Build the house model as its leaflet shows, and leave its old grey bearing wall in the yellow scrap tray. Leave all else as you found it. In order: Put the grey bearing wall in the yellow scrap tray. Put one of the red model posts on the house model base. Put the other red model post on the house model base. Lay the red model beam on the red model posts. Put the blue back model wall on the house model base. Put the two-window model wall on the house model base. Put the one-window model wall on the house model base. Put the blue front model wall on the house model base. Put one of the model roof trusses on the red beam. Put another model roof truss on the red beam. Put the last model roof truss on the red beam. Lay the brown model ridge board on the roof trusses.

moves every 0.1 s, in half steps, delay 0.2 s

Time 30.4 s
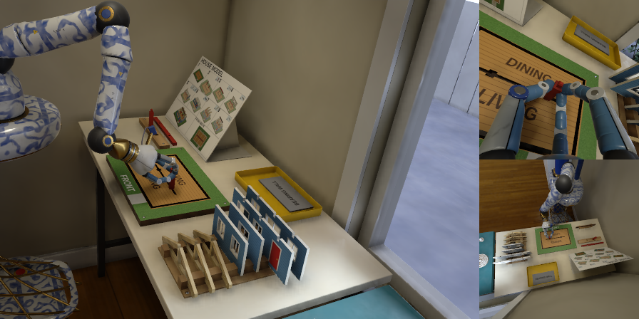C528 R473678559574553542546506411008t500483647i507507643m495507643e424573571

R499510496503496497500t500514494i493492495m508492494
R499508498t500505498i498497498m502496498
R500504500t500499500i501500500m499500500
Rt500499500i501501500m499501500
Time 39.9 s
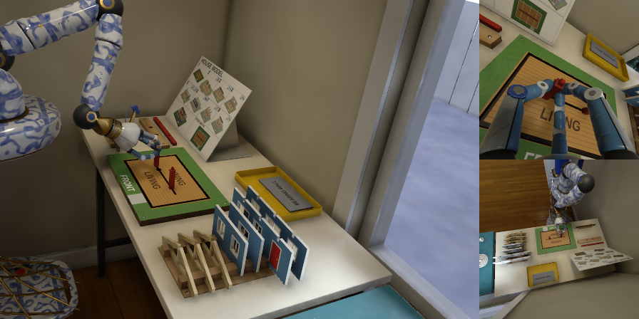C528 R457674585576551540546502411008t500481647i506506644m493505644e414572602

R508508504
R503508501
R502508499
R502508499
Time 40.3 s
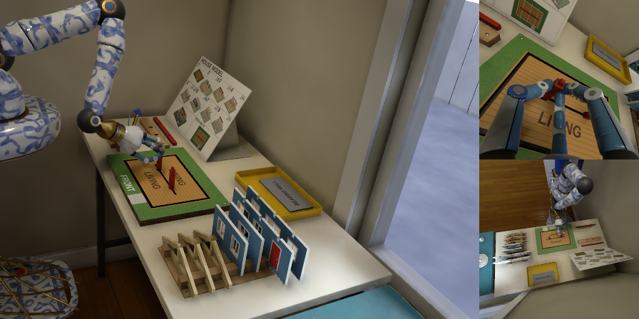C528 R459676586575551542548501412008t500481647i506506644m493505644e415574601

R500510500
R500510500e502514506
R500510500
hold
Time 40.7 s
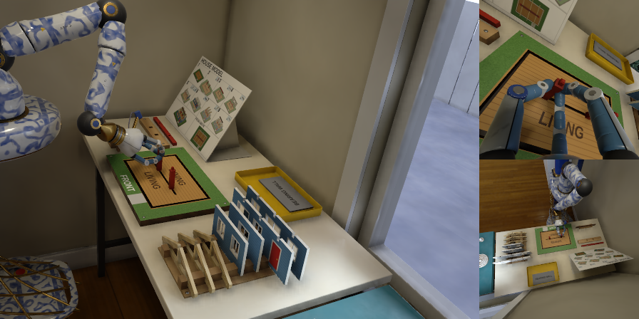C528 R459678586575551542548501412008t500481647i506506644m493505644e416576601

hold
hold
R500504500502496499500
R499508498502494499500t500517492i496494497m504494497
